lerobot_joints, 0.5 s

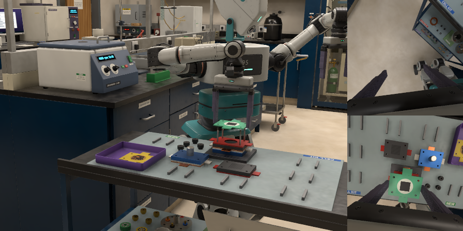R joints 107 47 -94 91 -79 98 93, 494 -261 139, 0 0 -100, -75 -66 0, 111. L joints -1 124 25 110 130 -96 31, 336 355 256, 0 0 -100, 0 -100 0, 128. Torso joints 263. Base. Camera 1742 -1033 521, -89 39 -24, 40 92 1
{"right_j1.pos": 106.5, "right_j2.pos": 46.8, "right_j3.pos": -93.8, "right_j4.pos": 90.7, "right_j5.pos": -78.7, "right_j6.pos": 98.2, "right_j7.pos": 93.3, "right_grip.pos": 87, "left_j1.pos": -1.3, "left_j2.pos": 124.2, "left_j3.pos": 24.6, "left_j4.pos": 110.1, "left_j5.pos": 130.0, "left_j6.pos": -96.3, "left_j7.pos": 30.5, "left_grip.pos": 100, "t1.pos": 263.4, "forward.pos": 0.0, "left.pos": 0.0, "turn_left.pos": 0.0}

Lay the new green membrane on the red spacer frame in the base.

{"right_j1.pos": 105.5, "right_j2.pos": 47.6, "right_j3.pos": -93.9, "right_j4.pos": 91.9, "right_j5.pos": -79.3, "right_j6.pos": 96.8, "right_j7.pos": 93.6, "right_grip.pos": 85, "left_j1.pos": -1.3, "left_j2.pos": 124.2, "left_j3.pos": 24.6, "left_j4.pos": 110.2, "left_j5.pos": 130.0, "left_j6.pos": -96.3, "left_j7.pos": 30.5, "left_grip.pos": 100, "t1.pos": 263.4, "forward.pos": -0.1, "left.pos": 0.0, "turn_left.pos": 0.0}
